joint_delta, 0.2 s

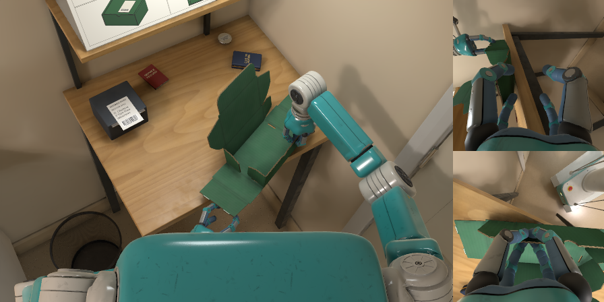R joints 53 21 -35 70 44 -106 -64, 530 -191 914, -4 -7 -100, -19 98 -6, 2, tips 0 -7 123, 6 0 123, 0 9 122, -7 0 122. L joints 12 31 -75 113 -49 -42 121, 323 13 850, 75 -58 -31, -61 -42 -67, 63, tips 0 38 123, 38 0 123, 0 -38 123, -38 0 123. Torso joints 524. Base. Camera -149 93 2031, 50 -7 -87, -3 -100 6

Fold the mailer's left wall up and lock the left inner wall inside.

R500497495491498503496498t500525481i467500470m500468471r530500472 L536507494548563456459499t500500500i500500500m500500500r500500500 B500500500
